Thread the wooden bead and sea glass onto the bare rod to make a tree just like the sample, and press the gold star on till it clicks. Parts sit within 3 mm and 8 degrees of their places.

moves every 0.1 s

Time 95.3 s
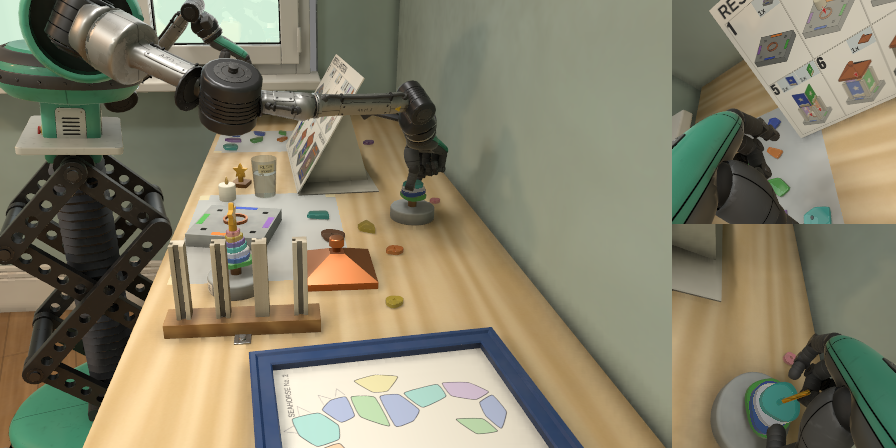C524 R540604528500600500541500591030t516516607i516578608m506544574r490540566l478539559e456548477 L433573648496600498405496468072t515512623i515395624m506456576r490461570l479461561e349578657

Lr500500498
Lr500500498
hold
hold
Lr500499499
hold
Lr500499499
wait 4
R500487500 L506497511500502500500t500497501i500509502e498489512
R500474500 L513495523500504499500t500491502i500514502e500483517
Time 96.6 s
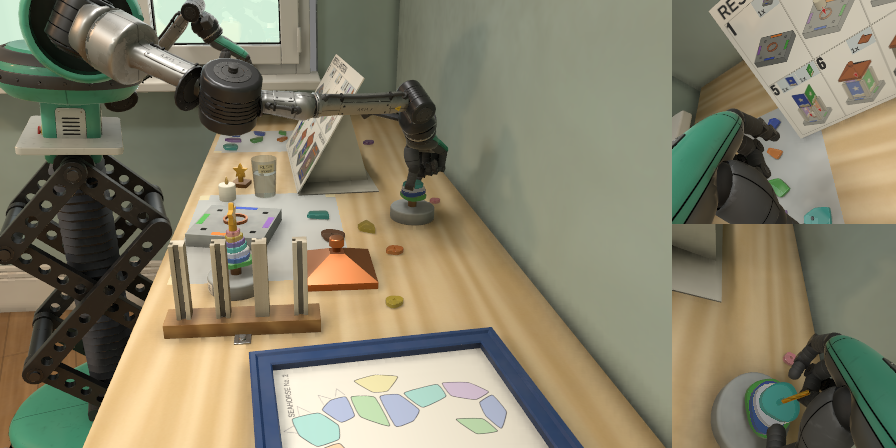C524 R540602528499600500541500591030t516516607i516578608m506544574r490540566l478539559e456548477 L434573649496600498405496469070t515512623i515397624m506456575r490460566l478461560e349576659

R499460500 L520493534500506499500t500489501i500516497e507484516
R498453501 L524492541500507499500t500488500i500512492
R495448501500502500500 L527491545500507499500t500491497i500511485
R490449503500503500500 L527491546500508499500t500491492i501510486
R484449504500504500500 L527490546501508498500t500488484i500503492
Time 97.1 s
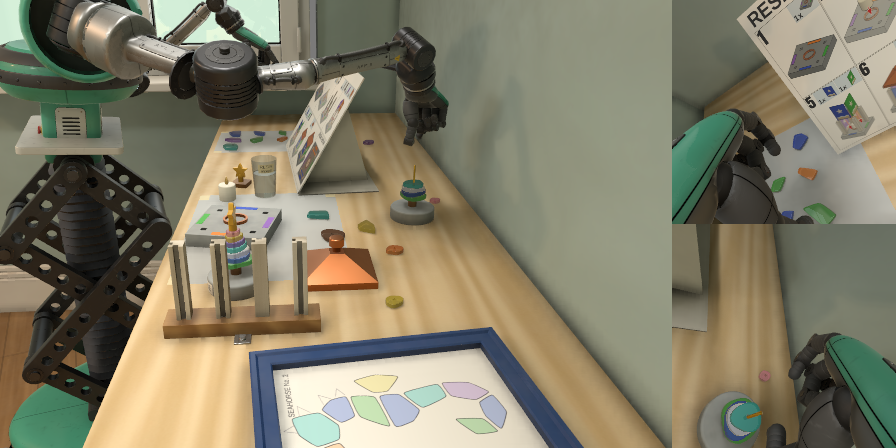C524 R538578529500600500543500590030t516516607i516578608m506544574r490540566l478539559e455540471 L447569670496600498402496481040t516494622i515422611m506456575r490460566l478461560e356568667

R481450505500505501500 L527490546501508498500t501490485i501503497
R478452506500506501500 L527491546501508498500t500493493i500499499
R475454507500506500500e494483485 L527491545501508498500t499496503i501507498m500500498r500500499l501499498
R469459509500506500500 L526491543501507498500t500499499i500502500m500500499r500500499l501500500
R463465510500506501500 L524492539500507498500t500499498i500502499
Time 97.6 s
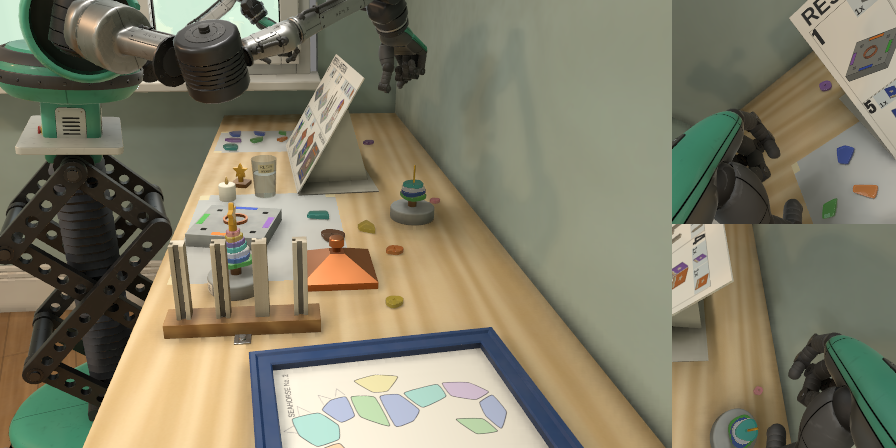C524 R526554533501600500552500585030t516516607i516578608m506544574r490540566l478539559e452532463 L461564694498600499400498495026t516482611i517427607m506456573r490460566l479461559e370558672

R456474512500506501500 L519494531501506498500t501490494i501508497m500500498r500500498l500500499
R452481514500506501500 L514496522501504499500t500502498i500499500m500500501r500500501l499500500
R450490514500506501500 L507497511t501499499i500499501r500500501l500500501
R449496514501506501500 Lt500504500i499495502l500500501
R448500515501505501500 L500500500t500501500
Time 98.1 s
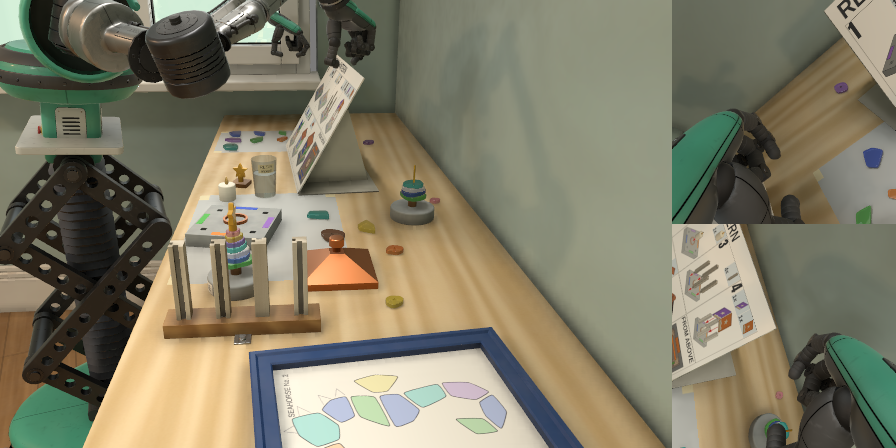C524 R501545540501600500562500579030t516516607i516578608m506544574r490540566l478539559e445529454 L467562704499600499400499501024t517480606i517427607m506456574r490460566l479461560e379553673

R448502515500505501500
R449506515500505501500
R450509514500506500500
R453511514500505500500e497497496
R457512512500504501500
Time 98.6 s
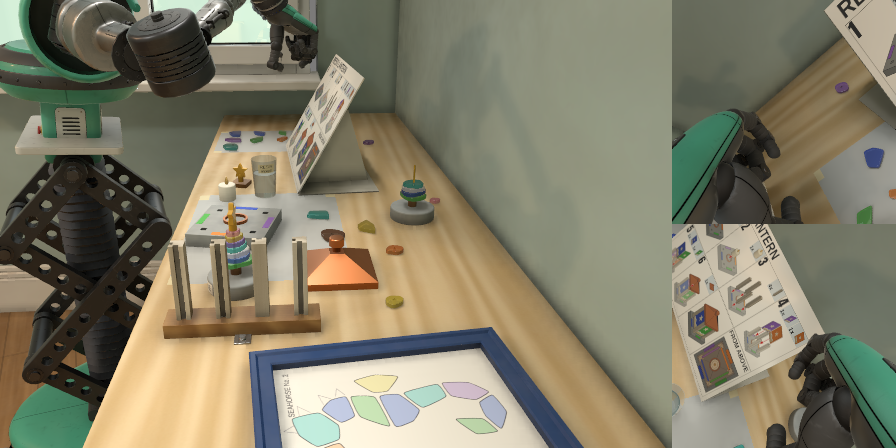C524 R474549548501600500569499572030t516516607i516578608m506544574r490540566l478539559e441528450 L467562704500600500400500501025t516481606i516425608m506456574r490460566l478461560e378553673

R467511509500503501500
R477509507500503501500
R489505504
R496502501
hold
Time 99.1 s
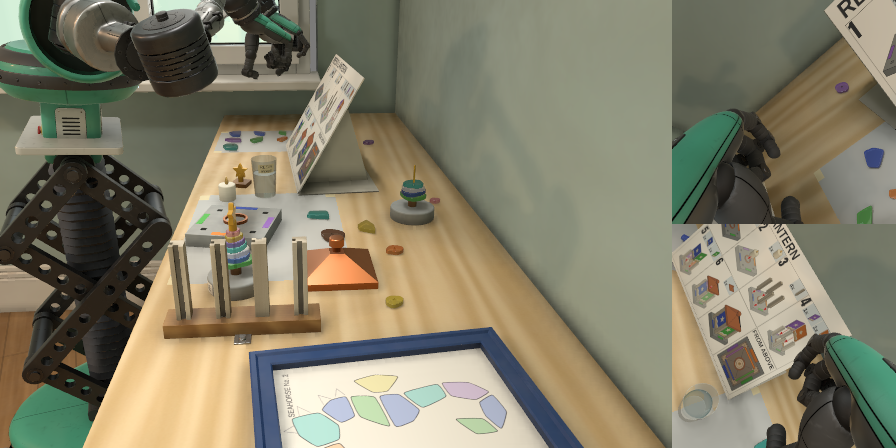C524 R464553551500600500572500569030t516516607i516578608m506544574r490540566l478539559e442528451 L468562704500600500400500501025t516481606i516425608m506456574r490460566l478461560e378553673

hold
B500501499
B500505492
B501513479
B501522465
B502530451
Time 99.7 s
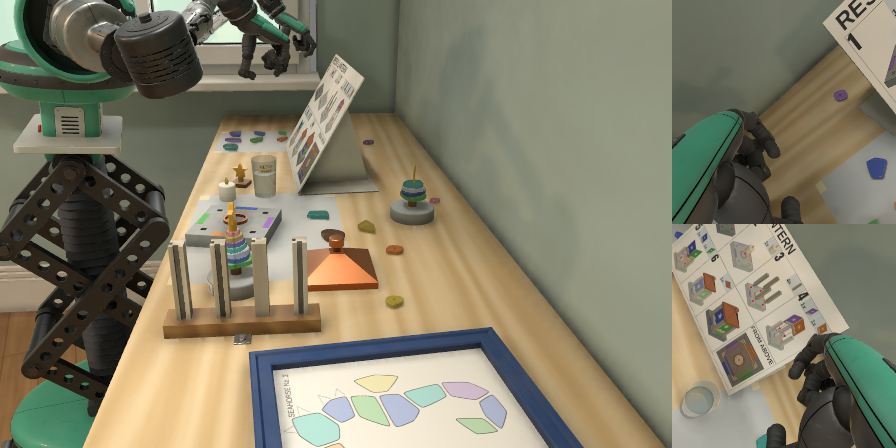C524 R462553549500600501576500565030t516516607i516578608m506544574r490540566l478539559e435528452 L475562702500600500400500507025t516481606i516425608m506456574r490460566l478461560e384553677

B503537440
B504543432
B504545427
B505546424
B505545426
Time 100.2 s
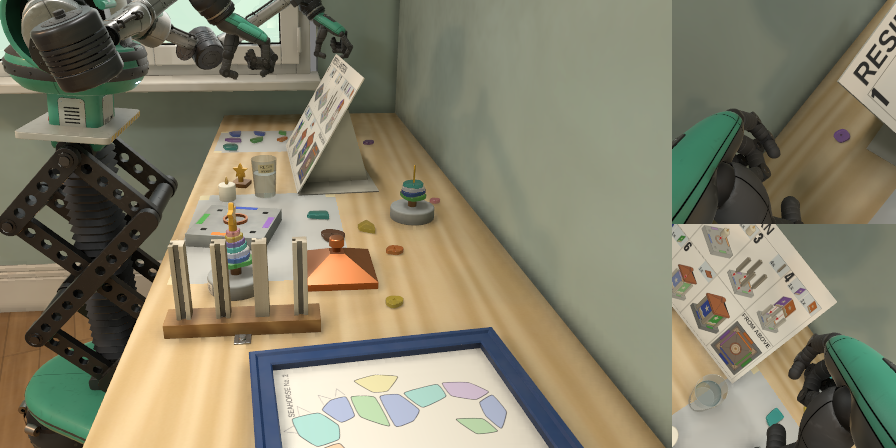C524 R454552548500600500590500545030t516516607i516578608m506544574r490540566l478539559e404528460 L503562693500600500405500531025t516481606i516425608m506456574r490460566l478461560e409553690

B504543431
B503537440
B502530451
B501522464
B500513479
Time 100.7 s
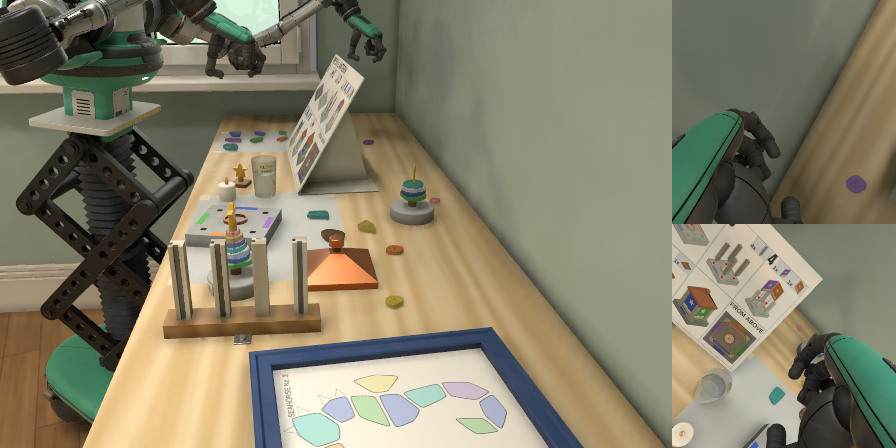C524 R448552548500600500597500526030t516516607i516578608m506544574r490540566l478539559e381528471 L525563680500600500413500549025t516481606i516425608m506456574r490460566l478461560e432553696

hold
hold
hold
hold
hold
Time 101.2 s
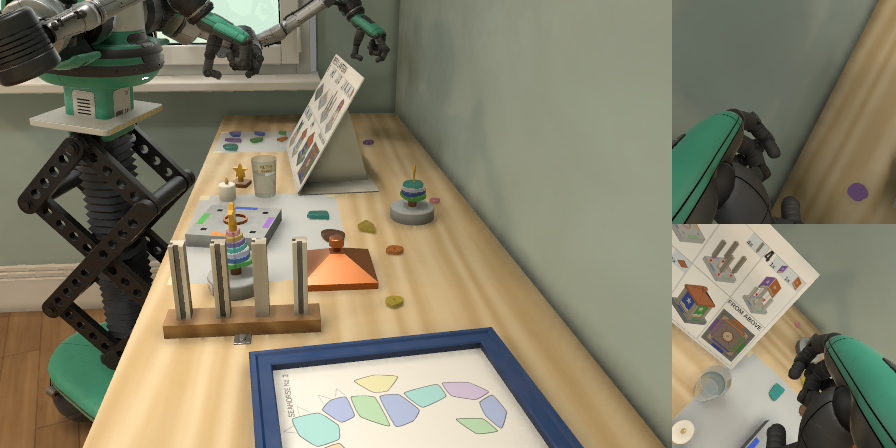C524 R447553547500600500597500524030t516516607i516578608m506544574r490540566l478539559e379528472 L526562678500600500414500551025t516481606i516425608m506456574r490460566l478461560e434553696

L500513501500504500500
L500526499500509500500
L501540498500514500500
L501547498500517500500
L501553498499518500500
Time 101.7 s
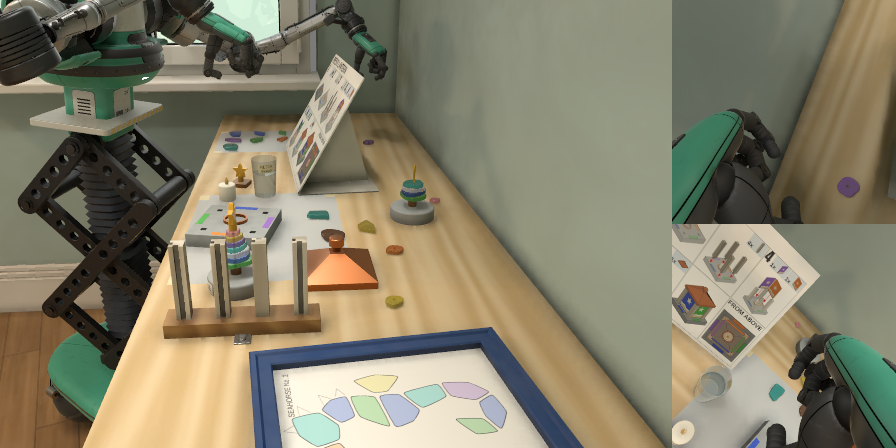C524 R447553548500600500597500524030t516516607i516578608m506544574r490540566l478539559e379528472 L527577678499600500424499565025t516481606i516425608m506456574r490460566l478461560e432557695

L501553498499518500500
L501551499500517499500
L501546499500516499500
L501536499500513500500
L500525499500509500500
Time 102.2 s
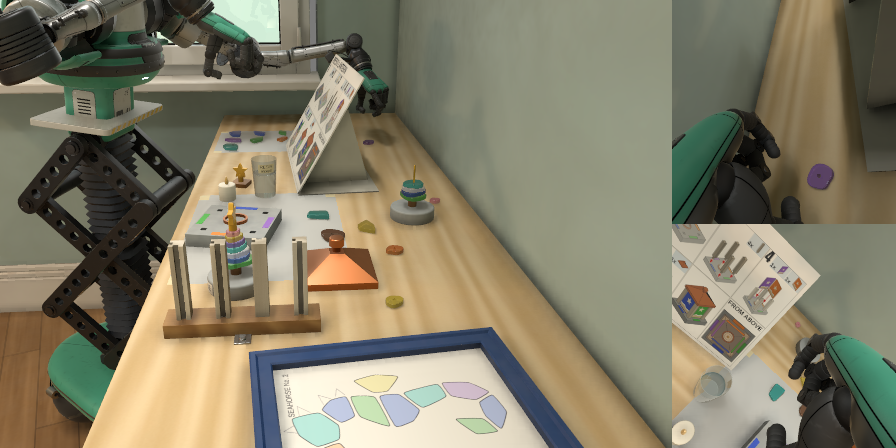C524 R447553548500600500597500524030t516516607i516578608m506544574r490540566l478539559e379528472 L527603678500600499446500584025t516481606i516425608m506456574r490460566l478461560e436559688

L500513499
hold
hold
hold
L500504497500504500500t500503500i500497500
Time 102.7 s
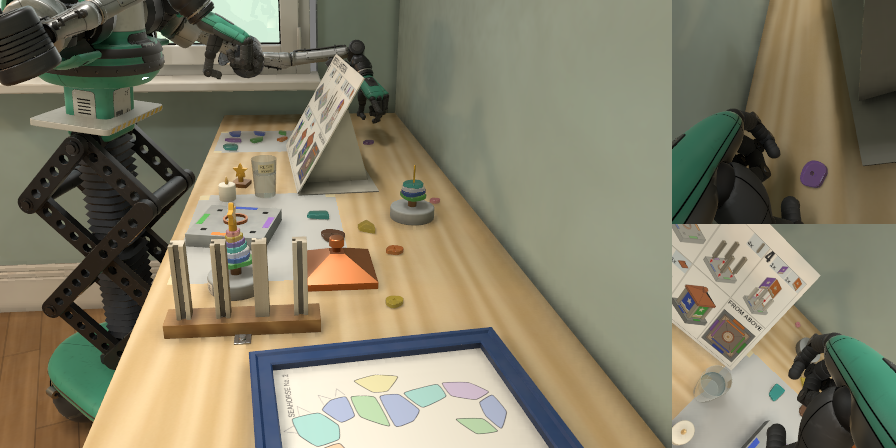C524 R447553548500600500597500524030t516516607i516578608m506544574r490540566l478539559e379528472 L527606678500600500450500587025t516481606i516425608m506456574r490460566l478461560e436559687

L500509494500507500500
L500515490501510500500
L500519490501510499500
L500520493500508499500
L500517497500504500500
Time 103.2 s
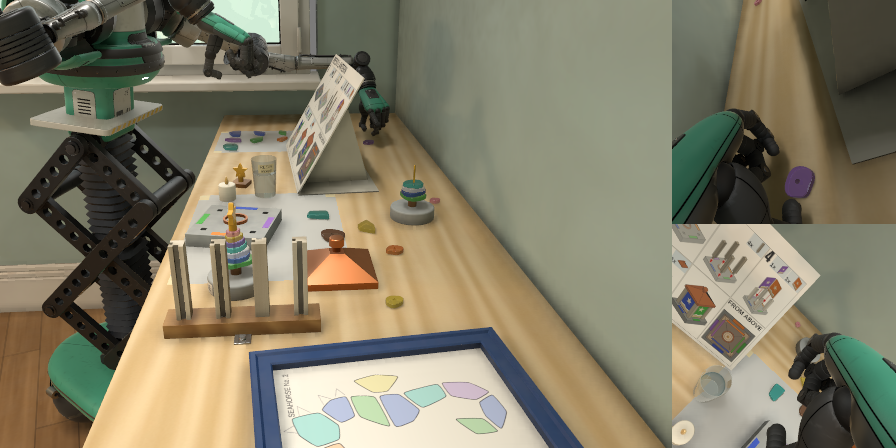C524 R447553548500600500597500524030t516516607i516578608m506544574r490540566l478539559e379528472 L527615674500600500464500593029t516484607i516423608m506456574r490460566l478461560e441557682

L500509499
hold
hold
hold
L500500500
L500501501
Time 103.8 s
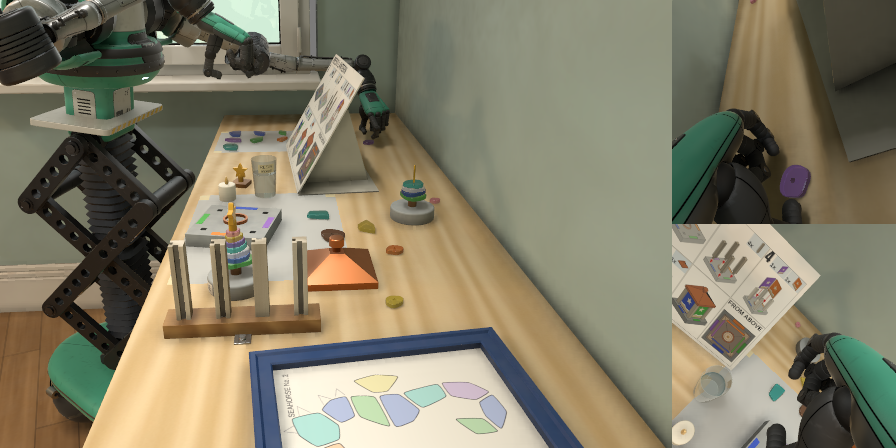C524 R447553548500600500597500524030t516516607i516578608m506544574r490540566l478539559e379528472 L527617673500600500464500593029t516484607i516423608m506456574r490460566l478461560e442556681

L499503501
L499504501
L499505500
L500505500
L500505500
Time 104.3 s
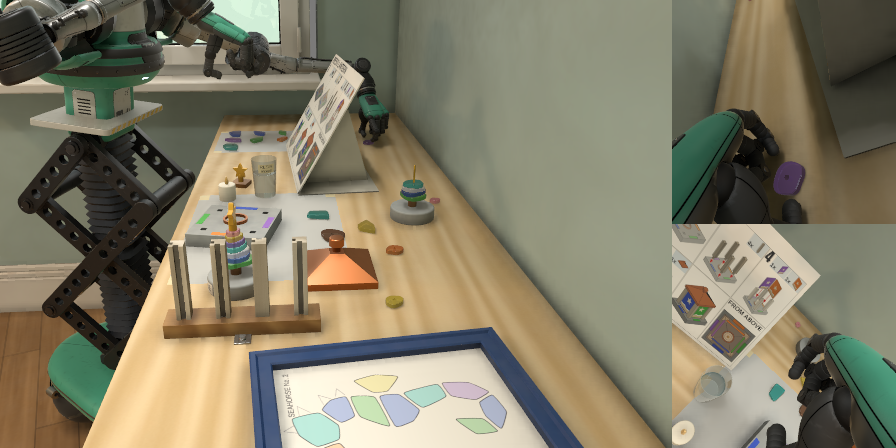C524 R447553548500600500597500524030t516516607i516578608m506544574r490540566l478539559e379528472 L527619674500600500464500593029t516484607i516423608m506456574r490460566l478461560e442556680

L500504500
L500505500
L500505500
L500505500
L500504500499500500500
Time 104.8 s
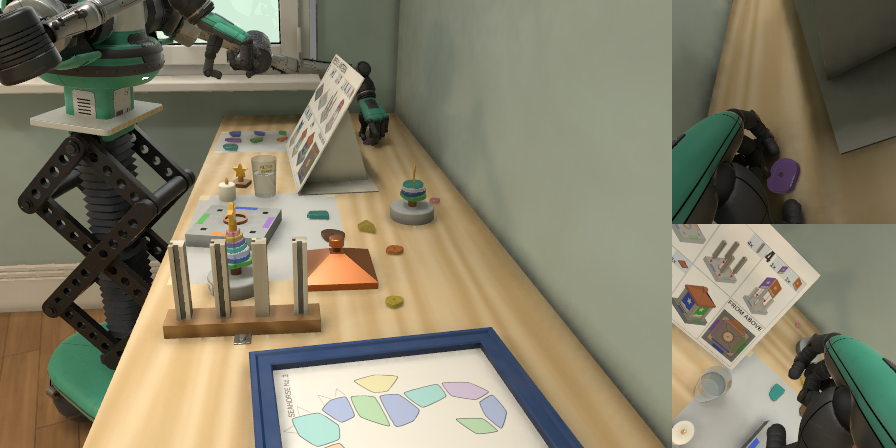C524 R447553548500600500597500524030t516516607i516578608m506544574r490540566l478539559e379528472 L527622674500600500464500593029t516484607i516423607m506456574r490460566l478461560e444555679

L499504500
L499505500
L500500500
hold
hold
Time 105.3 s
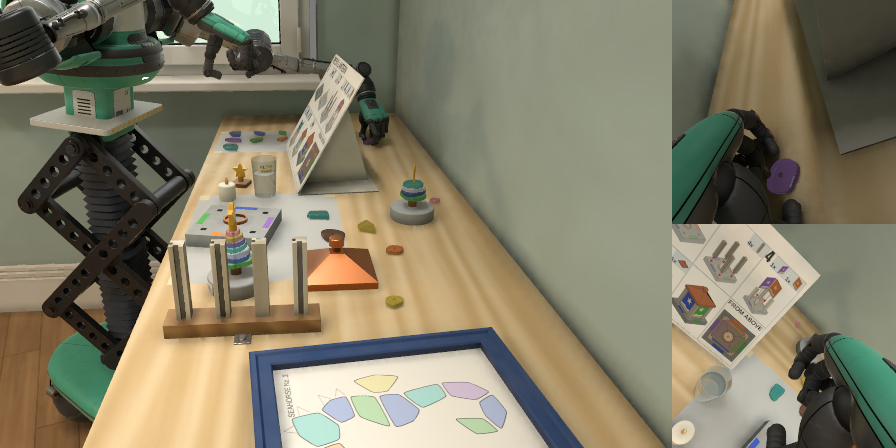C524 R447553548500600500597500524030t516516607i516578608m506544574r490540566l478539559e379528472 L527622674500600500464500593029t516484607i516423607m506456574r490460566l478461560e444554678

hold
Lt499500500
hold
L500500499t500495500i500505500
hold
L500501500501500500500i500505500
Lt501497499i501505500
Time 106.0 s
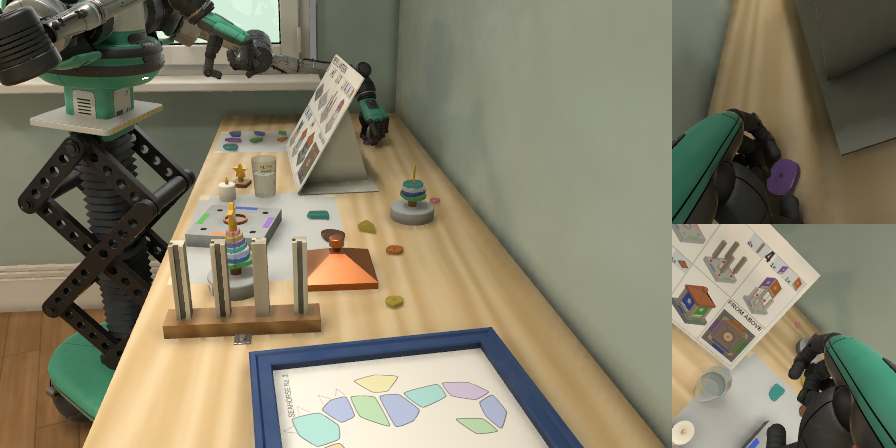C524 R447553548500600500597500524030t516516607i516578608m506544574r490540566l478539559e379528472 L527622673500600500464500593022t516479607i517428607m506456574r490460566l478461560e444554678

L499501500t501498500i501505501
Li501505501
Lt500498500i500505500
Lt500499500i499500500
Lt500499499i500501499m500500499r500500499l501500499
L500499501t500497499i500503499m500500497r500500497l501500497
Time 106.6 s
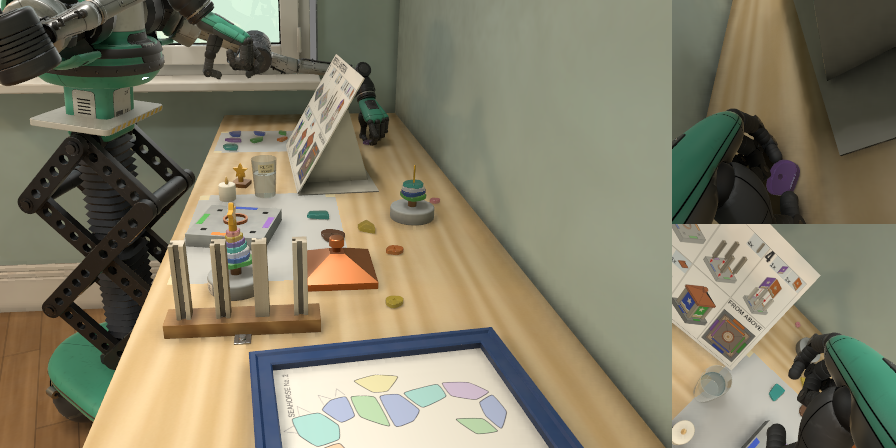C524 R447553548500600500597500524030t516516607i516578608m506544574r490540566l478539559e379528472 L527622673500600500464500593017t517477606i517432607m506456574r490460565l479461559e444555678

L500494501
L500485500t500497499i500504499m500500497r500500497l501500497
L500476500i501505499m500500497r500500497l500500497
L500467501500497500500t500497499m500500497r500500497
L500458504500491500500m500500497r500500497l500500498
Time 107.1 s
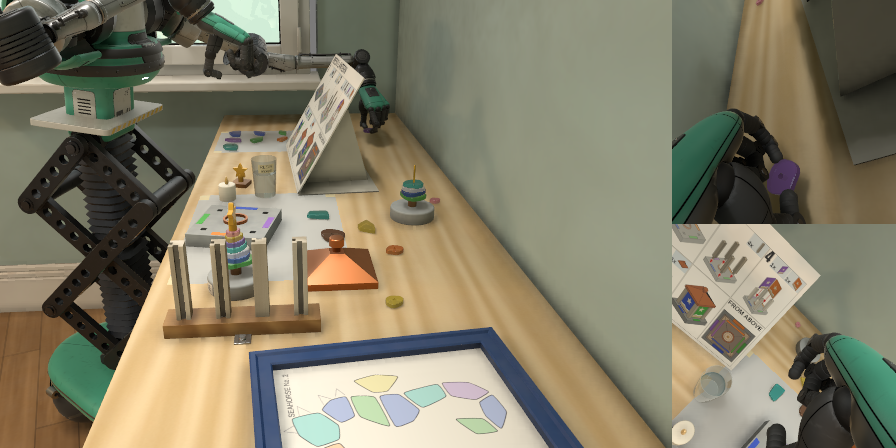C524 R447553548500600500597500524030t516516607i516578608m506544574r490540566l478539559e379528472 L527611674500600501461499592016t517475606i517433608m506456569r490460560l479461555e440557682

L500457505500486500500m500500497r500499498l500499498
L501461507500482500500
L501465507499481500500m500500497r499499499l500499499
L501466507499481500500
L500467507500481501500m500499499r500499499l500499499
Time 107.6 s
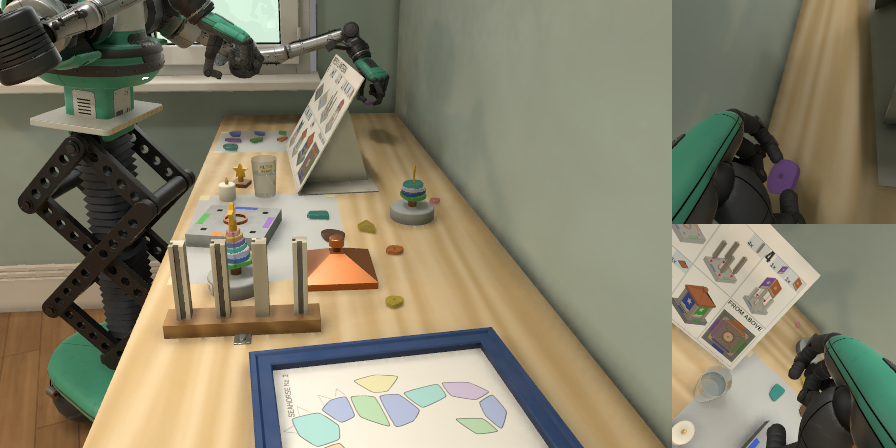C524 R447553548500600500597500524030t516516607i516578608m506544574r490540566l478539559e379528472 L528591677500600500433500575016t517475607i517433608m506456565r490459558l478460553e433560691

L500467507500481501500
L501467507500480500500
L501467507500480500500
L500467507500481500500
L500466508500481500500
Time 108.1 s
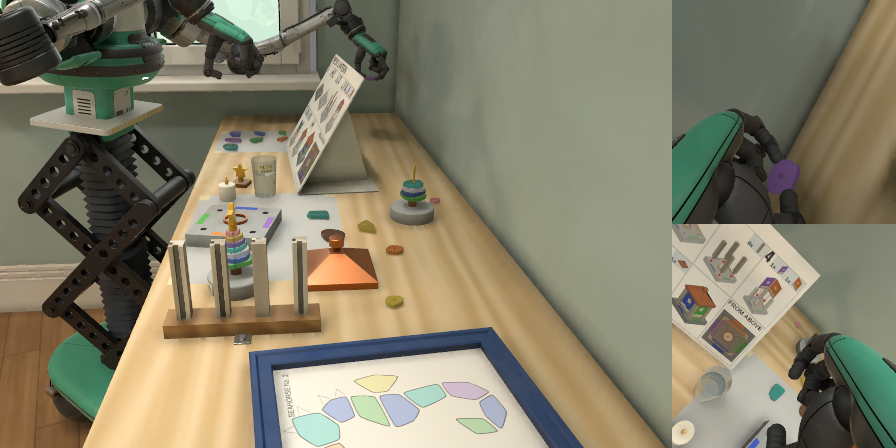C524 R447553548500600500597500524030t516516607i516578608m506544574r490540566l478539559e379528472 L528573681500600500412500547016t517475607i517433608m506455565r490458558l478459552e431558695

L501466507500481500500
L501466507500481500500
L500467507500481500500
L500467507500481500500
L500468507501481500500
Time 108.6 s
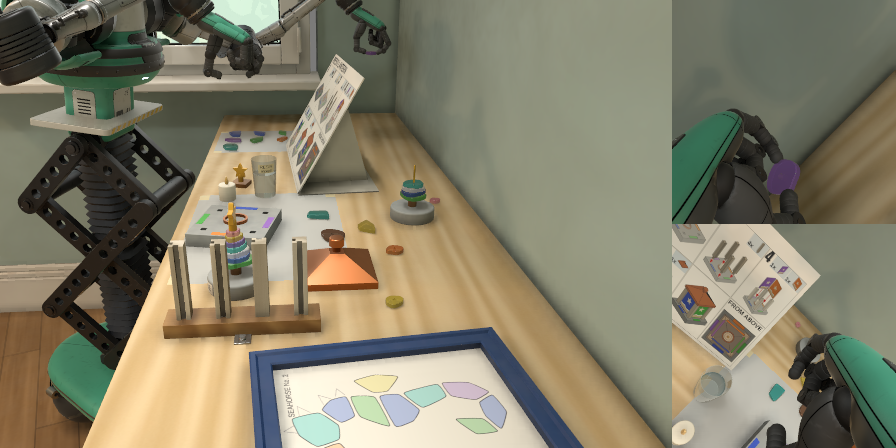C524 R447553548500600500597500524030t516516607i516578608m506544574r490540566l478539559e379528472 L528556685500600500401500514016t517475607i517433608m506455565r490458558l478459552e433553697

L501469506501482500500
L501474505500485500500
L500480504500489500500
L500488503500493500500
L500494501
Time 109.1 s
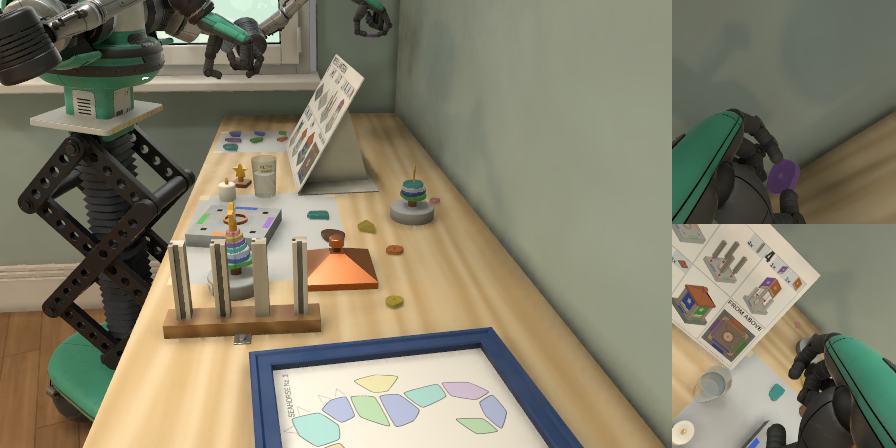C524 R447553548500600500597500524030t516516607i516578608m506544574r490540566l478539559e379528472 L528545687500600500400500492016t517475607i517433608m506455565r490458558l478459552e437547695

hold
hold
hold
B501498499
B502492497
B504482494
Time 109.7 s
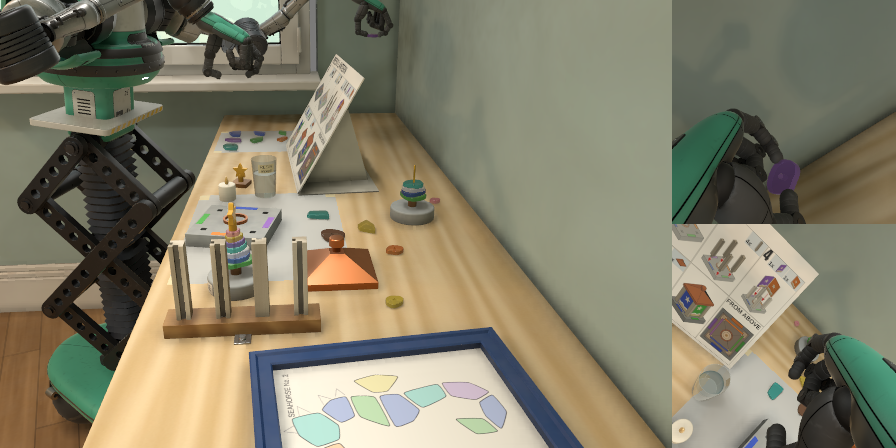C524 R447552546500600500597500524030t516516607i516578608m506544574r490540566l478539559e379528471 L529546685500600499400500493016t517475607i517433608m506455565r490458558l478459552e438547694

B506473491
B509464487
B510456484
B512448482
B513443480
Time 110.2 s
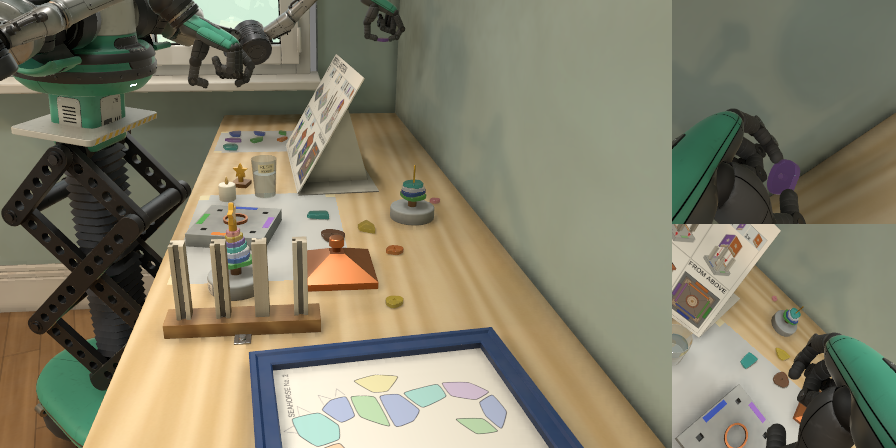C524 R445552518500600500598500519030t516516607i516578608m506544574r490540566l478539559e373528450 L534546653500600499400500498016t517475607i517433608m506455565r490458558l478459552e443547669

B514438478
B515434476
B516431475
B516430475
B515430476
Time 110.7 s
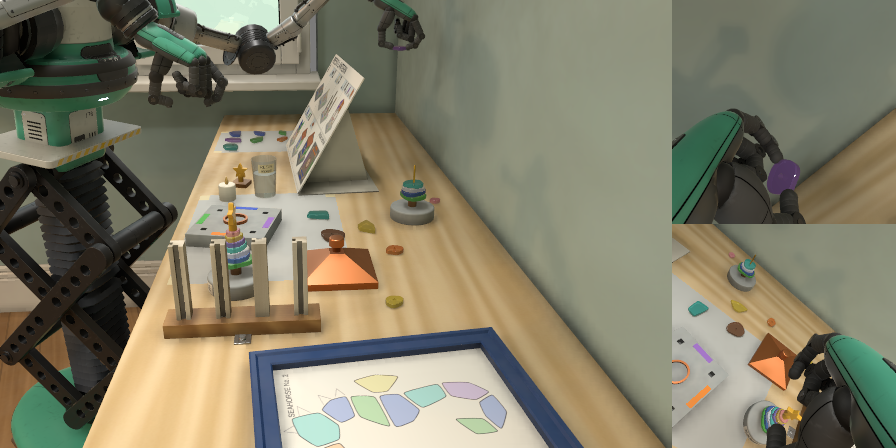C524 R438553475500600500600500510030t516516607i516578608m506544574r490540566l478539559e361528414 L539545600500600500400500507016t517475607i517433608m506455565r490458558l478459552e449547627

B515432476
B514436477
B513441479
B512446481
B511453483
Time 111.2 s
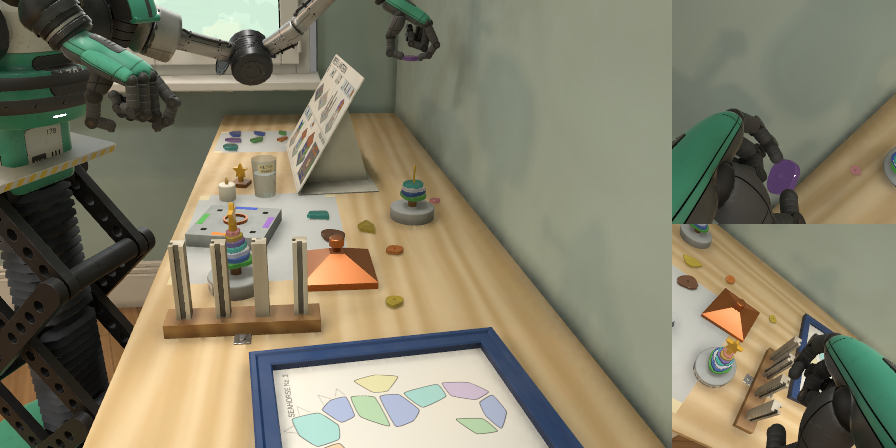C524 R428553437500600500600500502030t516516607i516578608m506544574r490540566l478539559e346528381 L538545554500600500401500515016t517475607i517433608m506455565r490458558l478459552e451547586

B510461486
B508470489
B505479493
B502489496
hold
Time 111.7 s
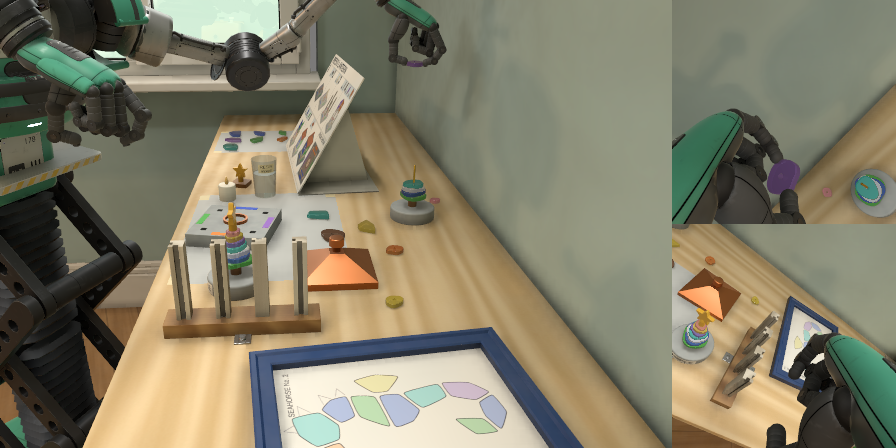C524 R424553422500600501600500499030t516516607i516578608m506544574r490540566l478539559e339528367 L537545537500600500402500518016t517475607i517433608m506455565r490458558l478459552e451547568

hold
hold
hold
hold
hold
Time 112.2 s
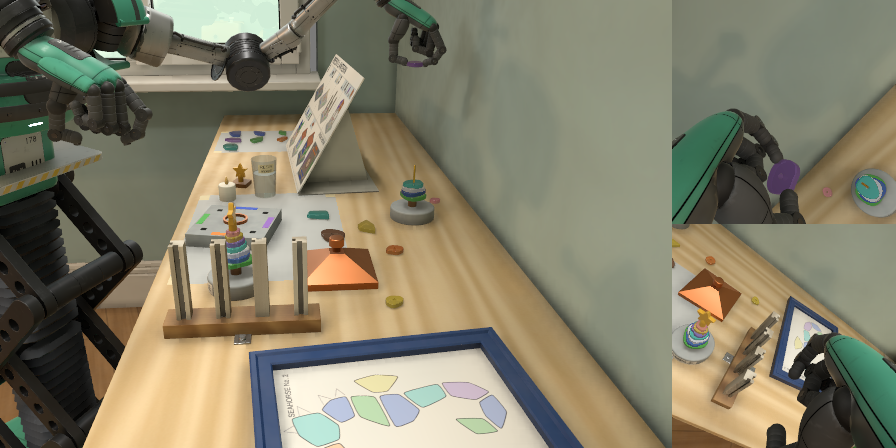C524 R424553423500600500600500499030t516516607i516578608m506544574r490540566l478539559e339528367 L538545537500600500402500518016t517475607i517433608m506455565r490458558l478459552e451547568

hold
hold
hold
hold
L499511498500497500500
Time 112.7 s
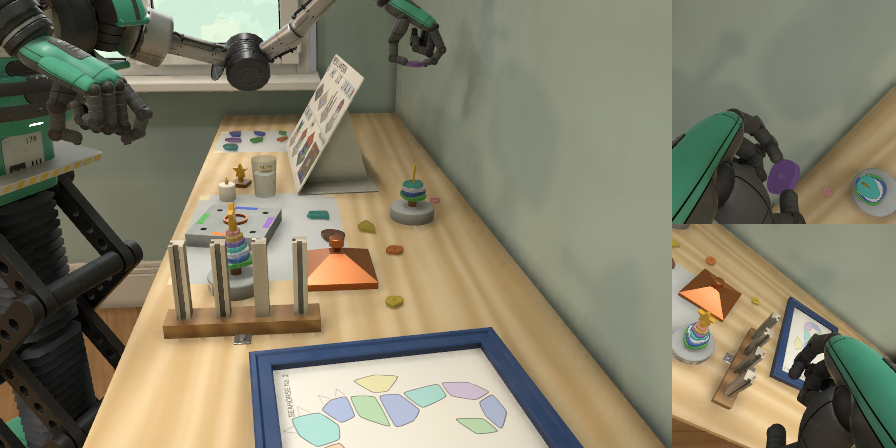C524 R424553423500600500600500499030t516516607i516578608m506544574r490540566l478539559e339528367 L538546538500600500402500517016t517475607i517433608m506455565r490458558l478459552e451547568

L498524497500493500500
L497536496500489500500
L497543496500486500500
L497548495501485500500
L497549494501485500500
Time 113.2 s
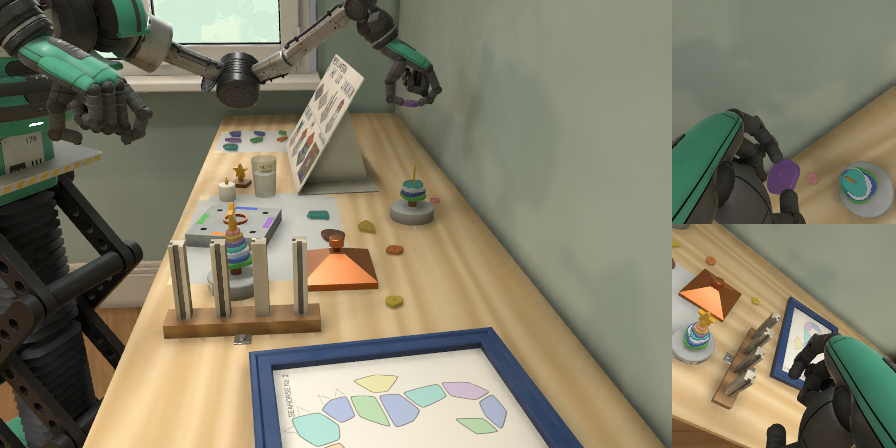C524 R424553423500600500600500499030t516516607i516578608m506544574r490540566l478539559e339528367 L536567535500600500400500495016t517475607i517433608m506455565r490458558l478459552e446557570

L497546494500486500500
L497542495500487500500
L497533497501490500500
L498523497501493500500
L499511499500496500500
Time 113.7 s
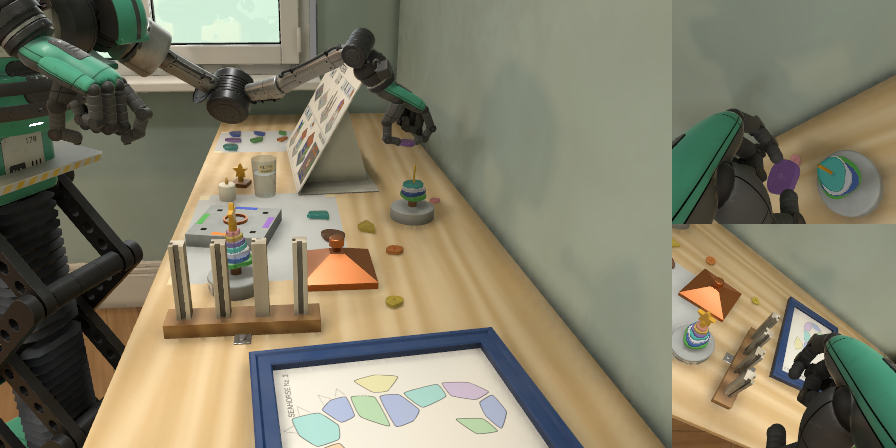C524 R424553423500600500600500499030t516516607i516578608m506544574r490540566l478539559e339528367 L535585533500600500403500477016t517475607i517433608m506455565r490458558l478459552e442565568

hold
L500500500
hold
L500500499
L504503495
L507507490
L509510488
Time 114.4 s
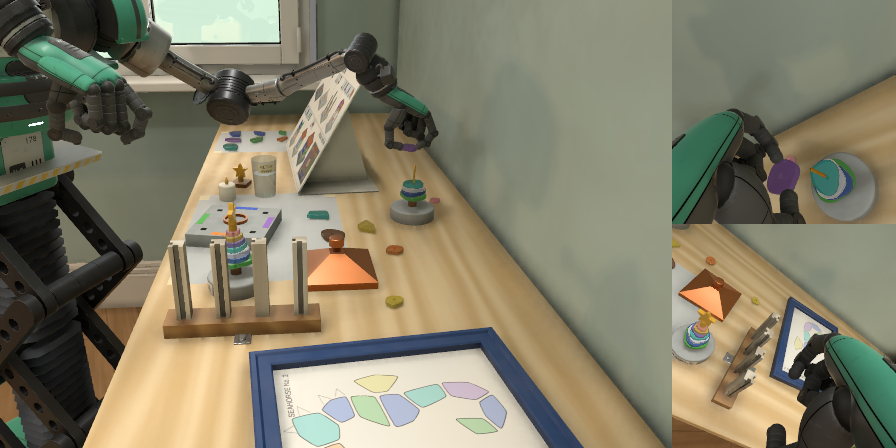C524 R424553423500600500600500499030t516516607i516578608m506544574r490540566l478539559e339528367 L537586531500600500403500476016t517475607i517433608m506455565r490458558l478459552e442565565

L508512489
L505512492
L502510497
hold
hold
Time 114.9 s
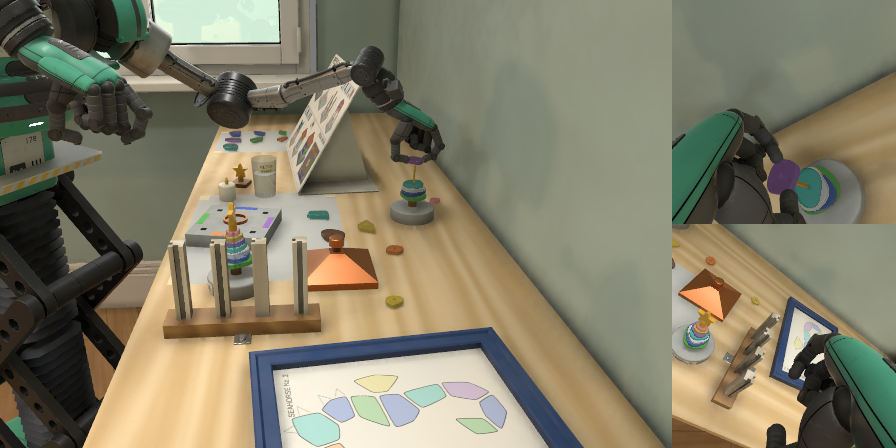C524 R424553423500600500600500499030t516516607i516578608m506544574r490540566l478539559e339528367 L539592528500600500403500476016t517475607i517433608m506455565r490458558l478459552e443566562

L500500500
hold
hold
L500502500
L500504500500500499500
L500505500
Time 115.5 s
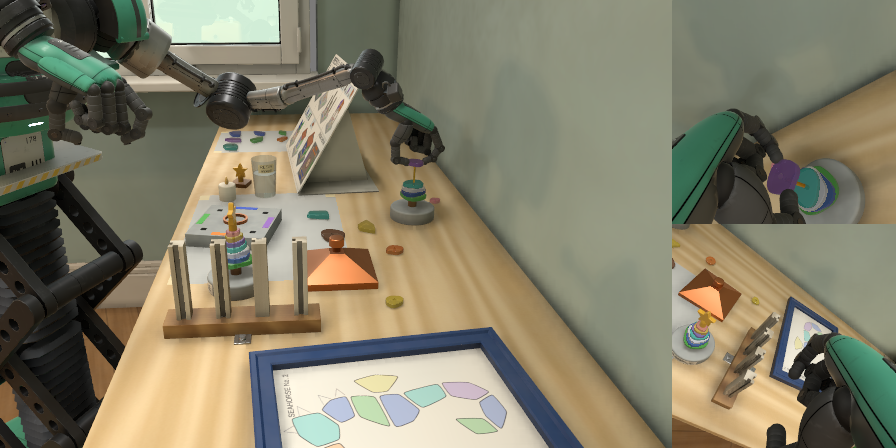C524 R424553423500600500600500499030t516516607i516578608m506544574r490540566l478539559e339528367 L539593528500600500403500476016t517475607i517433608m506455565r490458558l478459552e443567562

L500505500
L500505500
L500506500
L500505500
L500505500
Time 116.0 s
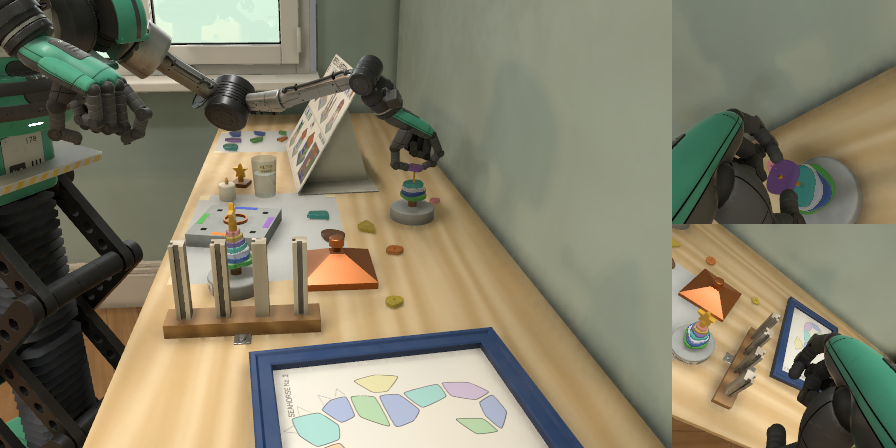C524 R424553423500600500600500499030t516516607i516578608m506544574r490540566l478539559e339528367 L539596528501600500403501476016t517475607i517433608m506455565r490458558l478459552e442568562

L500506500
L500506500
L500505500
L500505500
L500505500
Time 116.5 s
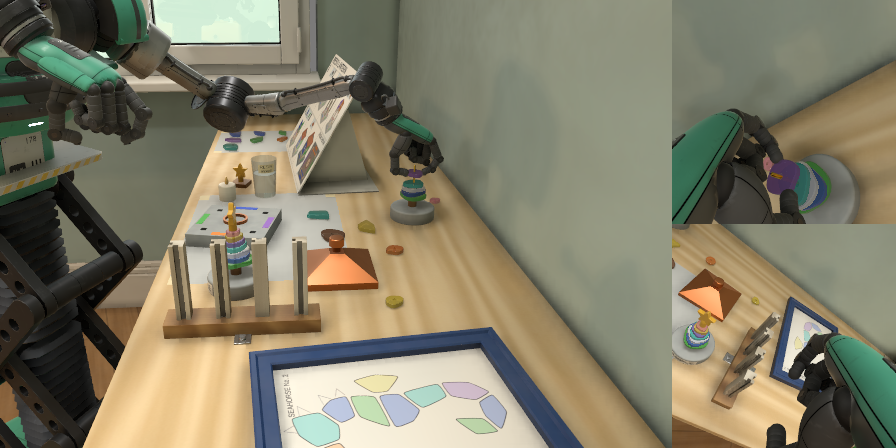C524 R424553423500600500600500499030t516516607i516578608m506544574r490540566l478539559e339528367 L539599528501600500403501476016t517475607i517433608m506455565r490458558l478459552e441568562

L500505500
L500505500t501498499i501506497
L500505500
L500505500
L500505500
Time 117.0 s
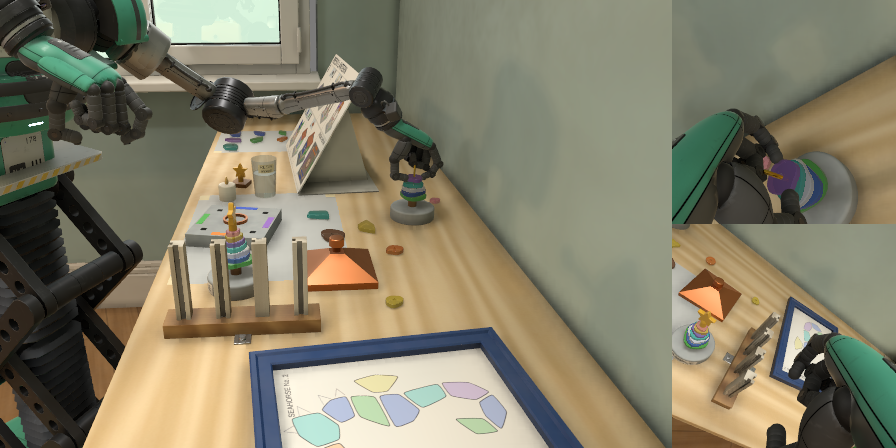C524 R424553423500600500600500499030t516516607i516578608m506544574r490540566l478539559e339528367 L539601528501600500403501476016t518475607i518433607m506455565r490458558l478459552e441569562

L500506500
L500506500
L500505500
L500500500
hold
